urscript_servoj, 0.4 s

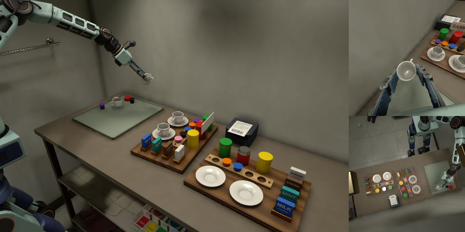R joints -30 52 -38 77 0 29 51, 761 -32 1009, 51 -40 -77, -62 -78 -1, 54. Torso joints 386. Base. Camera -112 -863 1424, 71 51 -49, 58 -81 -1
servoj([-0.5264, 0.9079, -0.6685, 1.3471, -0.0061, 0.5112, 0.8829])
rq_move(156)
set_torso([0.386])
set_base([0.000, 0.000, 0.0000])

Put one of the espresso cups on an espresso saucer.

servoj([-0.4146, 0.8046, -0.6508, 1.5284, -0.0168, 0.3852, 0.7807])
rq_move(161)
